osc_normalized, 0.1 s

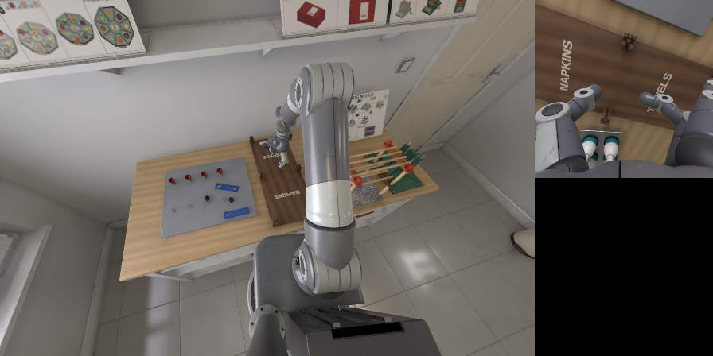R 630 52 153, -2 12 -99, 91 41 3, 60, tips 0 -49 175, 30 125 157, 0 34 161, -30 125 157. Base. Head -5 57. Camera 10 151 922, 54 -4 -84, -8 -100 0

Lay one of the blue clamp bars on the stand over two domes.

[-0.022, 0.130, -0.013, -0.014, -0.004, -0.079, 0.39, 0.000, 0.022, -0.027, 0.000, 0.000, 0.000, 0.000, 0.000, 0.000, 0.000, 0.000, 0.000, 0.000, 0.000, 0.000, 0.000, 0.000]
